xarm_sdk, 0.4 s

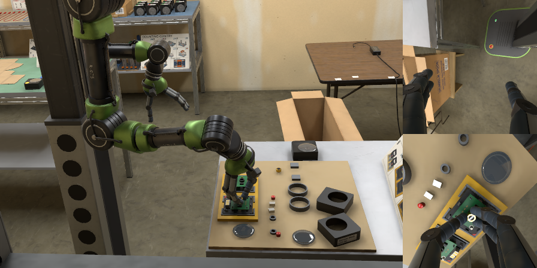R 424 -264 987, -1 -1 -100, -73 -68 1, 5, tips 0 -12 145, 12 9 146, -12 11 147. L 136 220 1031, 34 0 -94, -94 0 -34, 126, tips 0 75 145, 12 -74 147, -12 -74 147. Base. Camera 489 -1397 1762, -13 88 -45, 99 11 -6
right.set_servo_cartesian([424.2, -263.9, 986.8, 179.5, 0.1, -47.1])
right.set_gripper_position(32)
right.move_thumb(0.0, -11.7, 145.3)
right.move_index(11.5, 9.3, 146.1)
right.move_middle(-11.5, 10.9, 146.7)
left.set_servo_cartesian([136.0, 220.4, 1031.1, -160.3, -0.2, -90.1])
left.set_gripper_position(850)
left.move_thumb(0.0, 75.2, 145.4)
left.move_index(11.5, -74.1, 146.5)
left.move_middle(-11.5, -74.1, 146.5)
base.move(0.0, 0.0, 0.0)

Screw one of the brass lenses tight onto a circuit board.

right.set_servo_cartesian([424.4, -263.7, 985.6, 180.0, 0.0, -75.0])
right.set_gripper_position(0)
right.move_thumb(0.0, -11.2, 144.9)
right.move_index(11.5, 9.0, 145.9)
right.move_middle(-11.5, 10.0, 146.1)
left.set_servo_cartesian([136.3, 220.2, 1031.2, -160.2, -0.2, -90.1])
base.move(0.1, 0.0, 0.0)
